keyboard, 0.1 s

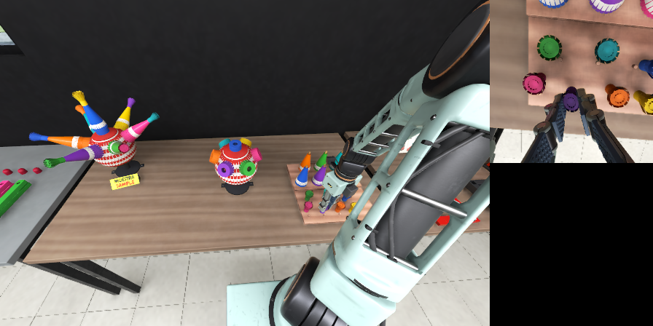R 310 608 371, 0 100 0, 91 0 41, 19. Base. Camera 661, 0 71 70, 100 0 0

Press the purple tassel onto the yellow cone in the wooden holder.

> d11 r14 w10 e2 x4
